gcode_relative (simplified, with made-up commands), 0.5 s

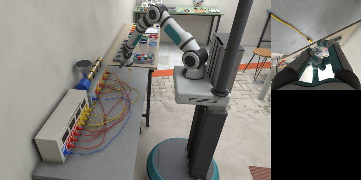R 541 -473 79, 13 -60 -79, 17 -77 62, 38, tips 0 28 100, 19 -6 147, 15 20 106, -17 21 107, -19 -6 147. Base. Camera 290 1096 872, 9 -82 -56, -99 -11 0

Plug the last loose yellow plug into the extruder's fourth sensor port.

G91 G1 X-13.1 Y-31.5 Z-2.1 A1.0 B-0.1 C-6.3 S37.7
